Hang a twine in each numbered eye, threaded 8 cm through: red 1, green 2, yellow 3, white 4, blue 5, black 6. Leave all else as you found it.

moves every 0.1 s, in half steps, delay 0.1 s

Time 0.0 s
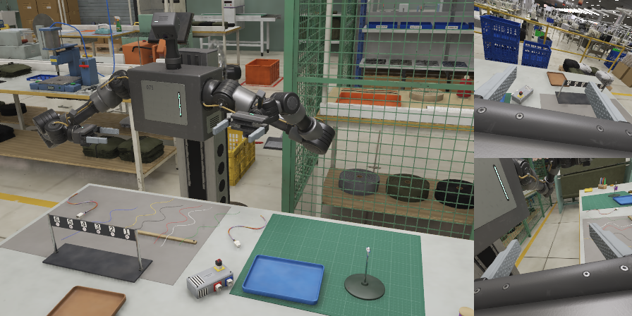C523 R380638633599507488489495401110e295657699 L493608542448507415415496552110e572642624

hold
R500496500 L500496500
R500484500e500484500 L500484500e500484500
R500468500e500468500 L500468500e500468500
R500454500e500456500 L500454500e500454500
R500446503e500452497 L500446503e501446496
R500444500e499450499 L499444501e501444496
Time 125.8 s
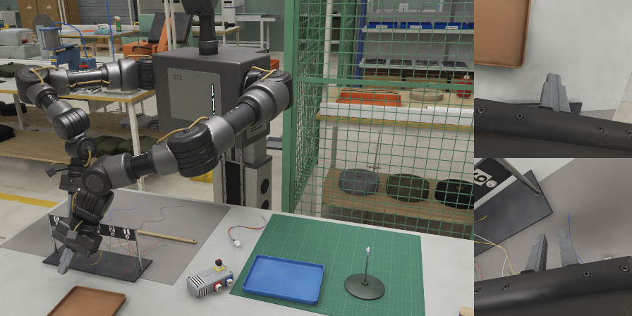C523 R370671536485593467419507558020e336578591 L381676479453587482414459530003e472596482

R479514516510514507500 L500498500
R486510512506510505500
R493506507
R497502503501502501500
hold
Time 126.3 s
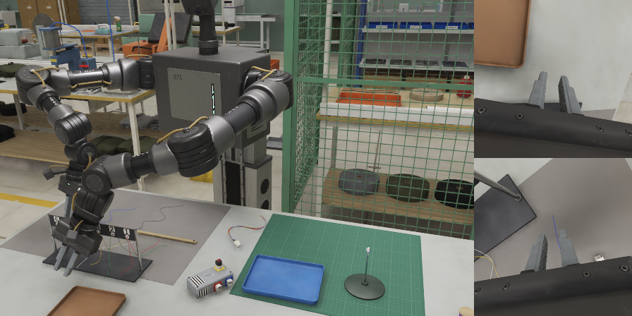C523 R366673539478594474424501566020e338578587 L381676479453586482414459530020e472596482

hold
hold
hold
hold
hold
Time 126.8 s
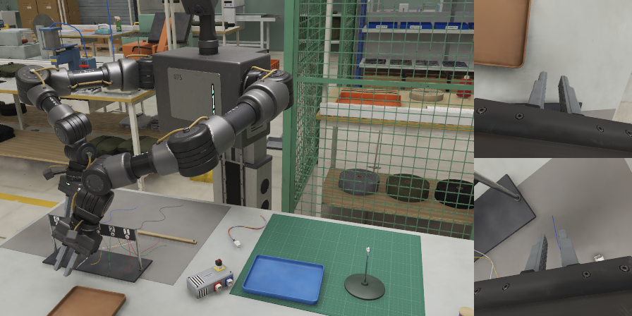C523 R366673539478594474425500566020e338578586 L382676479453586482414459530020e472596482

hold
hold
hold
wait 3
R501500501501500499492 L500496500500500500524
R501508501507500496500 L500480500501502499500
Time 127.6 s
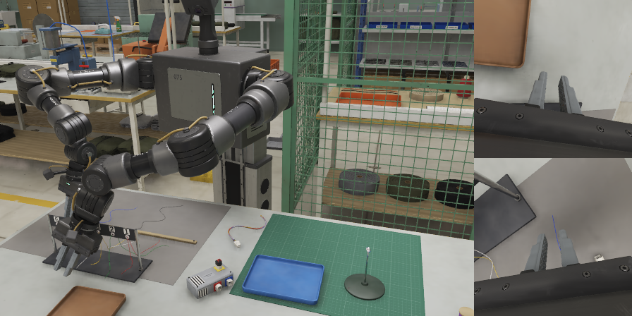C523 R366673539478594474425500566020e338578586 L381676479453586482414459530020e472595482

R499516501512500490500 L501458501506502497500
R499526501518502484500 L500434503508504494500
R500530503522502480500 L502422507511504491500
R500532503523502478500 L502416521512506490500
R500528503522502480500 L504422537515506487500
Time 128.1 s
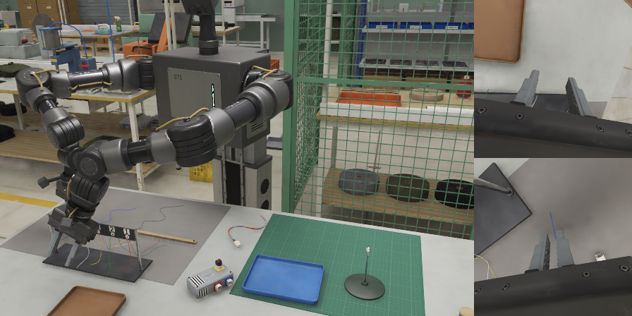C523 R366678539487598486425500566012e338580587 L382665479456589487413461530044e472588481

R500524503518502484500 L504438559517508485500
R501518501514500488500 L504452575519508485500e474458519
R500518500507500493500 L505464582518508487500
R499520501503500497500 L504472575515508487500
R499518501 L504484559512506490500
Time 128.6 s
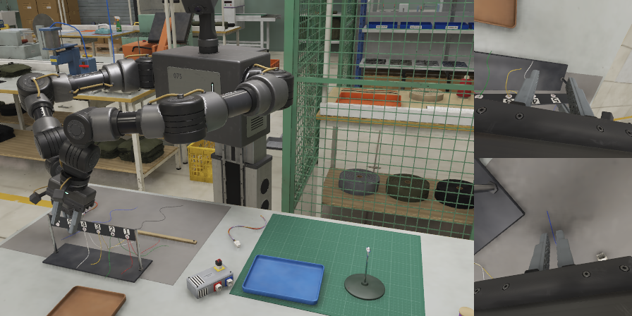C523 R366684539500600500426500567012e339584584 L383650493465594503411466530044e467576484

R500512500 L501486542510504493500
L502492521
hold
hold
hold
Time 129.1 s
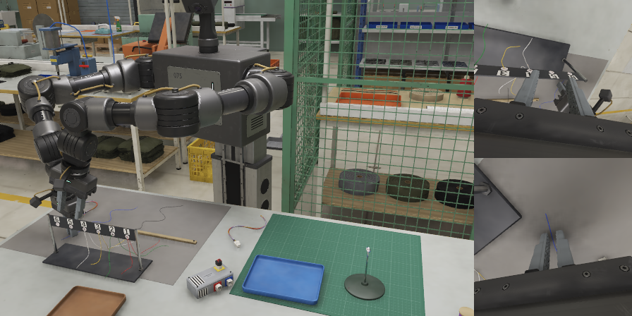C523 R366687540500600500426500567012e340586584 L383647503471595510410469531044e463574487

L500500500
R500502500500500500488
hold
hold
hold
R500500500
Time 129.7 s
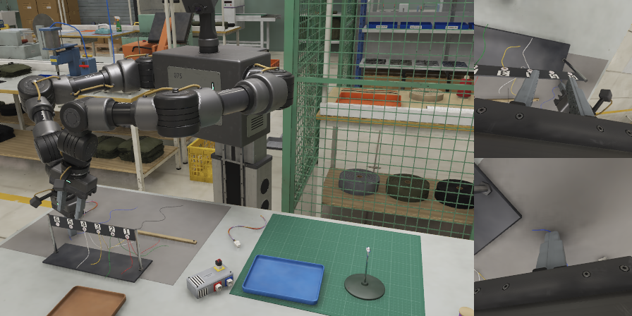C523 R366687540500600500426500567000e339586584 L383647503471595510410469531044e463575487

R500492500
R500480500
R501464499
R499450499499500501500
R494444492492500506500
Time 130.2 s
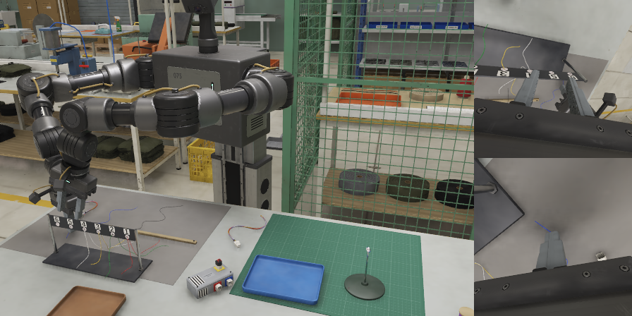C523 R366682539500600500426500567000e339583585 L383647503471595510410469531044e463575487

R488444486483500509500
R485452481481500512500
R482460481481500512500
R487472485483500509500
R490478488487500507500
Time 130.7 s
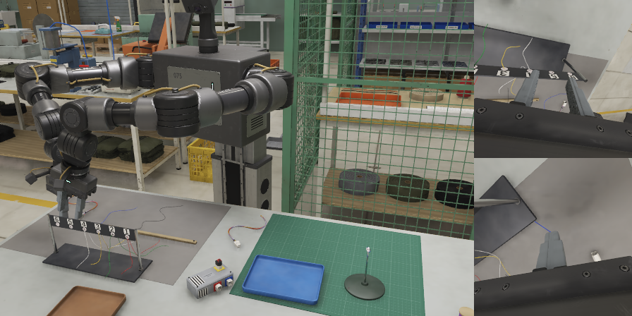C523 R363670536491599486426503567000e337575589 L383647503471595510410469531044e463574487

R496488493493500504500
hold
hold
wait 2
R511496497493498499500
R522492491486498500500
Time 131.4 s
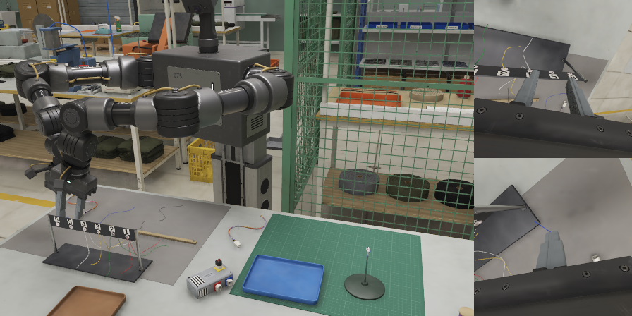C523 R362668534489598482426504567000e336574591 L383647503471595510410469531044e463574487

R534486488479496499500
R542482485474494498500
R549480480469492498500e492506514
R556478476466490498500
R560476477463490498500
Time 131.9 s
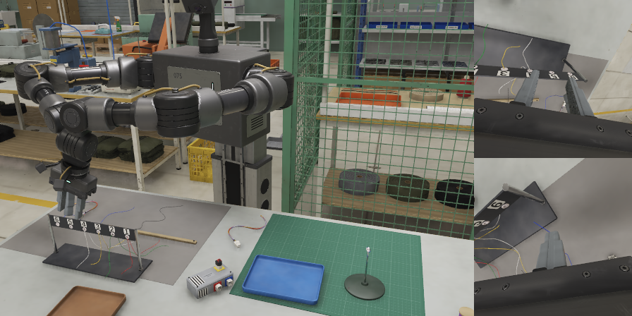C523 R370664531491593463423517562000e334575594 L383647503471595510410469531044e463574487

R560474477463490498500
R555476480466492498500
R545480482472494498500
R531488479480494498500
R518494478486496498500
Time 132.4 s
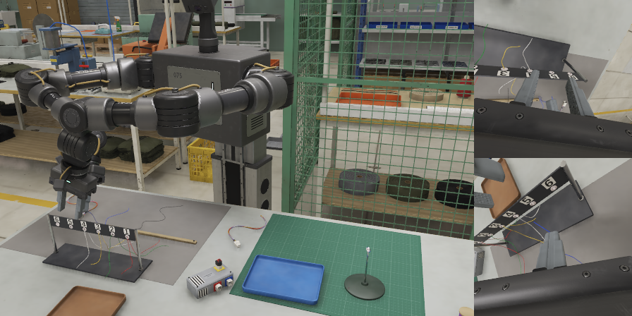C523 R384658526496578438419534548000e333582596 L383647503471595510410469531044e463574487

R505502477
R497504480
R497504489
hold
hold
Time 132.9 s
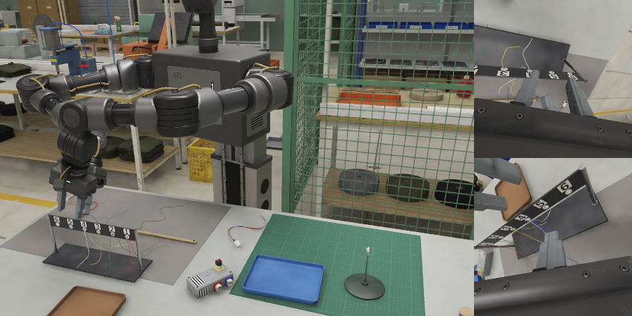C523 R386658521498574433419538545000e333587597 L383647503471595510410469531044e463574487

hold
hold
hold
hold
hold
hold
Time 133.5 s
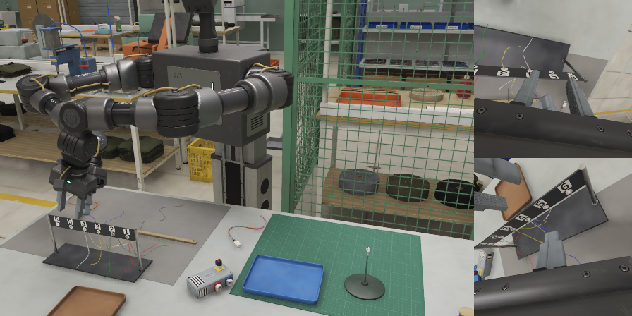C523 R386658521498574433419538545000e333587597 L383647503471595510410469531044e463574487

hold
R500502500504504501500
R497506500510510501500
R496508499516516501500
R493512502520520499500
R493512502521522501500
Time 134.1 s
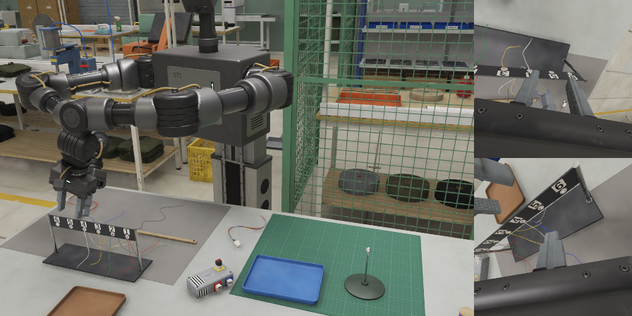C523 R385660521493579439422534553000e336583591 L383647503471595510410469531044e463574487

R492512503521522501500e538462437
R494510503518520501500
R494508503516516501500
R496504502511510500500
R499504501508506500500
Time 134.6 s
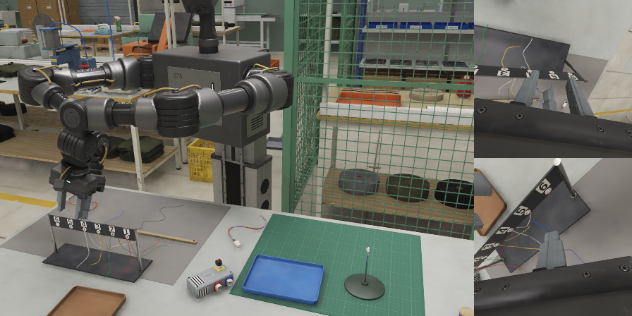C523 R383662521484587454433524570000e344576578 L383647503471595510410469531044e463575487

R499502501
hold
hold
hold
R500500494
R500502489
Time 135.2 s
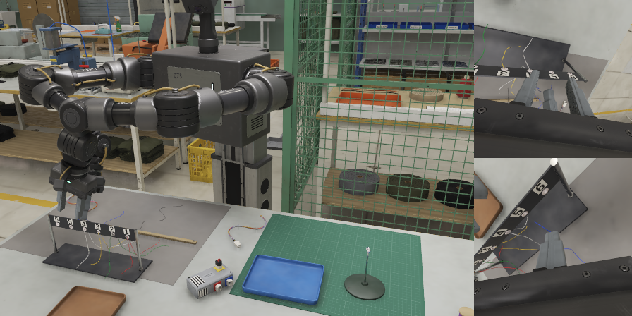C523 R383663522483589457434522572000e345575576 L383647503471595510410469531044e463575487

R500504486
R500504486
R500504486
R501502490
R501502493
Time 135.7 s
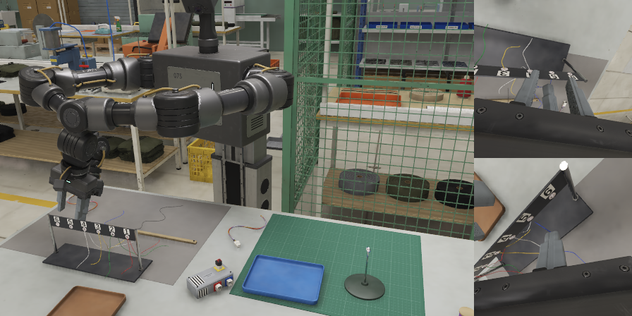C523 R383664518483589457434522571000e346576575 L383647503471595510410469531044e463575487

hold
R500500497
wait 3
R500500500
R499500499
R498500496
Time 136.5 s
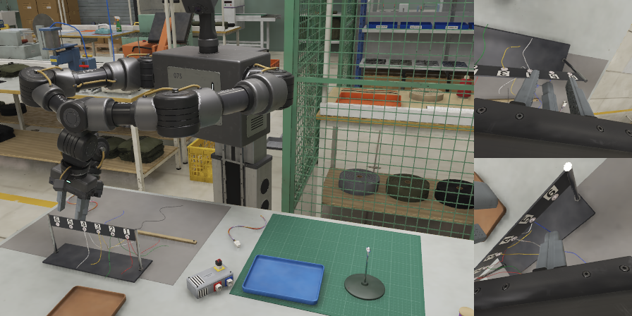C523 R383664517483589457434522571000e346576574 L383647503471595510410469531044e463575487

R498498496
R500498494
R500498494
R500498492
R500496492497500500500
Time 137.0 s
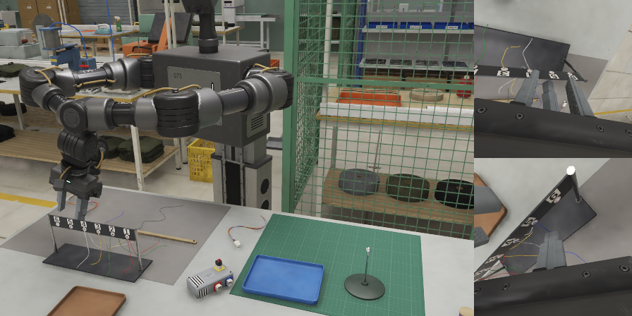C523 R382664516483589457434522571000e346576574 L383647503471595510410469531044e463575487

R500496489492490500500
R498496490484480499500 L500500500500502500484
R497498492480476498500 L497508503
R497496492477474498500 L494518503500500500500
R498496490477474498500 L492528503
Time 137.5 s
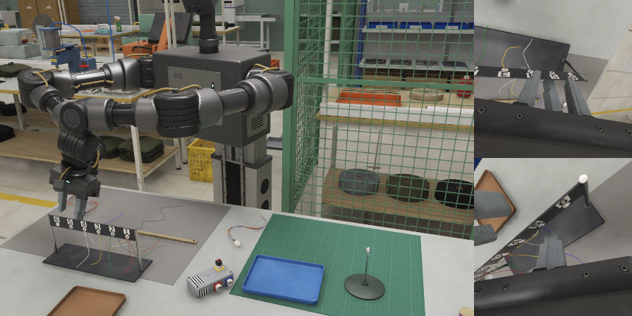C523 R382663513489584448427529562000e342579580 L383647503471595510410469532032e463575487

R497496489477474498500 L490534502
R500496489477474498500e464538573 L489538503
R498496490477476498500 L489538503
R500496494486484498500 L490534505
R499498499493494499500 L493528504
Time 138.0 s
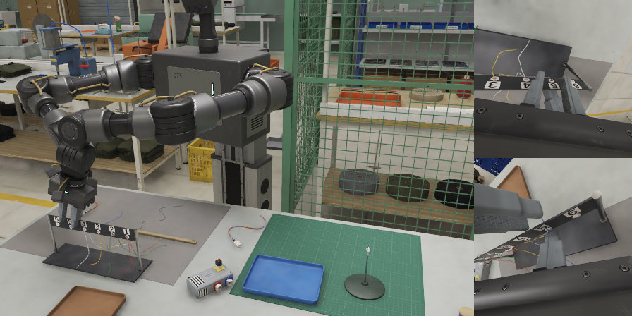C523 R382662511503573432416539538000e333589597 L380656503471595510410469531028e461580490

L494518503
L497514500
hold
hold
L500500500
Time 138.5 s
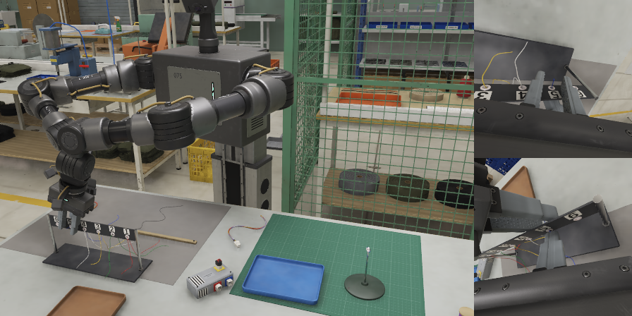C523 R382662510505571430416541535000e332590600 L379661504471595510410469531028e459583491

hold
hold
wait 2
L500500500500500500472
hold
hold
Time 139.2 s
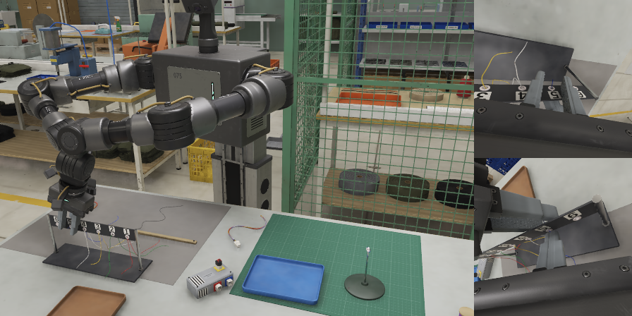C523 R382662511505571430416541535000e332590600 L379661504471595510410469531028e459583491

hold
hold
hold
hold
hold
R500500500500500500512
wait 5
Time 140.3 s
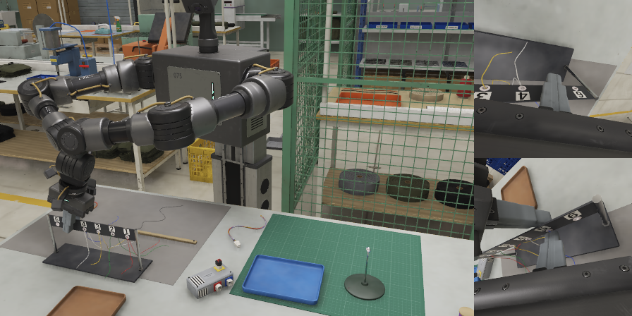C523 R381662510505571430416541535000e332590600 L379661504471595510410469531000e459583491

hold
hold
R502496504500500500508 L498500496
R503492514 L495500487497500500500
R502484527 L491502475494498503500
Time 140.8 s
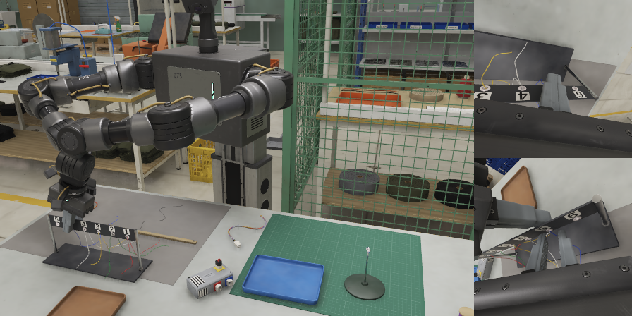C523 R382662511505571430416541535020e332590600 L379661504471595510410469531000e459583491

R503478541 L486506465492496503500
R507476551501500501500 L483514454489496503500
R517482555506500503500 L480522448485496505500
R534500554516500507500e510464463 L482536450483494506500
R556522545524498512500e535452401 L486552459482494508500
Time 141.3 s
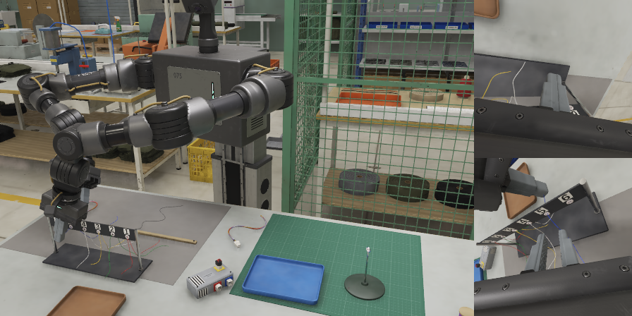C523 R383657521505572431415540536020e330587605 L375664494468595502410469531000e457584493

R572538538532498516500e566444348 L491558469483494506500
R577546535534500519500e604444323 L494554478486494506500
R575544535534502519500e625456327 L495540485489496506500
R570542533533502517500e634470349 L497528492490498505500
R560536529529502516500e625484382 L498516496
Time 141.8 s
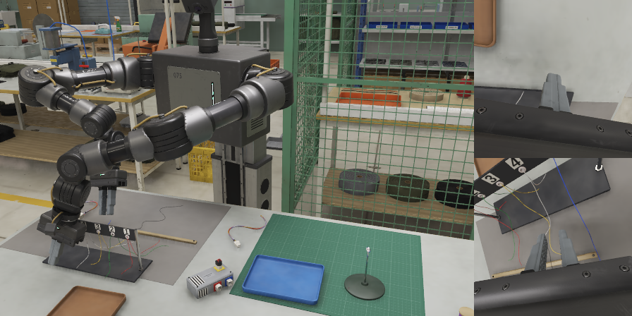C523 R400666531495587450411520542020e348575572 L373676487464593488410469531000e456592496

R552530527523500514500e608494412 L499506501497498500500
R542524520520500511500e585498440 L500500500500498500520
R532520516514500508500 L500500503500500500500
R520512511509500505500
hold
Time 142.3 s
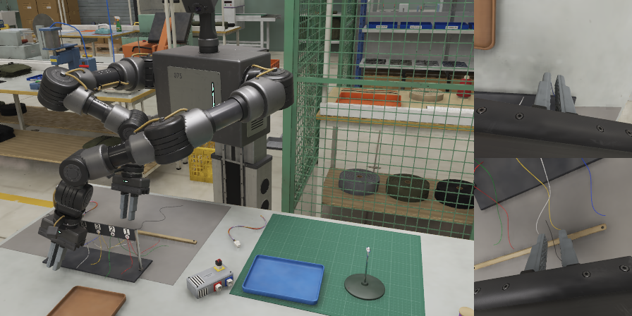C523 R412673537486593467411502545020e372574552 L372678486463592486410469531016e456594496

R501500501503500500500 L500500500
hold
R500500500
hold
hold
